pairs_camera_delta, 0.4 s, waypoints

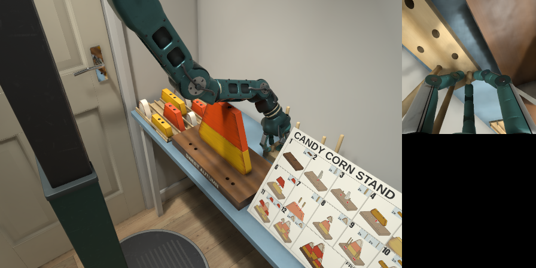R 263 43 1089, 9 70 71, -89 -26 37, 22, tips 0 -19 153, 17 10 153, -17 10 152. Base. Camera 780, -2 -78 -63

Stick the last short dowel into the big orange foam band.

position x=+0 y=+0 z=+0 rotation rx=-0.2 ry=+0.2 rz=-0.2 grip=-6 thumb thumb_x=+0 thumb_y=+4 thumb_z=+0 index index_x=-4 index_y=-2 index_z=+0 middle middle_x=+3 middle_y=-1 middle_z=+0 | base forward=+0 left=+0 turn_left=+0.0
